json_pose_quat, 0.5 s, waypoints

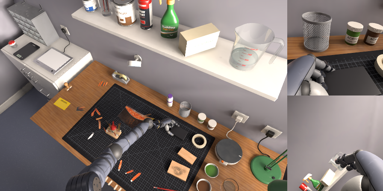R 400 -82 877, -24 97 4, 96 23 16, 96, tips 15 -12 123, 21 106 124, 4 106 125, -13 107 122, -28 104 102. L 540 591 17, 49 -49 -72, -70 -71 0, 40, tips 16 -14 124, 16 -95 127, 6 -44 69, -10 -40 61, -21 -40 56. Camera 324 69 1256, 4 57 -82, 98 -17 -8
{"right": {"position": [0.400, -0.082, 0.877], "rotation": [0.531, -0.383, -0.576, -0.490], "gripper": 0.096, "thumb": [0.015, -0.012, 0.123], "index": [0.021, 0.106, 0.124], "middle": [0.004, 0.106, 0.125], "ring": [-0.013, 0.107, 0.122], "little": [-0.028, 0.104, 0.102]}, "left": {"position": [0.540, 0.591, 0.017], "rotation": [0.143, 0.858, -0.353, 0.345], "gripper": 0.040, "thumb": [0.016, -0.014, 0.124], "index": [0.016, -0.095, 0.127], "middle": [0.006, -0.044, 0.069], "ring": [-0.010, -0.040, 0.061], "little": [-0.021, -0.040, 0.056]}}

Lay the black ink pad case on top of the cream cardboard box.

{"right": {"position": [0.401, -0.082, 0.890]}, "left": {"position": [0.540, 0.591, 0.029], "rotation": [0.142, 0.858, -0.352, 0.345], "gripper": 0.026, "thumb": [0.018, -0.050, 0.114], "index": [0.017, -0.063, 0.127], "middle": [0.006, -0.044, 0.063], "ring": [-0.010, -0.041, 0.057], "little": [-0.021, -0.041, 0.052]}}
